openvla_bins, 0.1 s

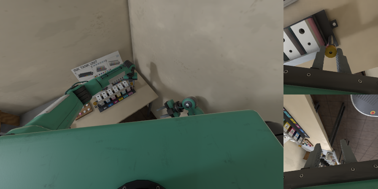R 131 129 663, -67 39 63, 48 87 -2, 44. L -93 -104 873, 0 49 87, 100 -2 2, 25. Base. Head -6 61. Camera 826, 0 -49 -87

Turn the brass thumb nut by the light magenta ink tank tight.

128 128 128 128 128 128 101 128 128 128 128 150 167 0 128 128 128 128 128
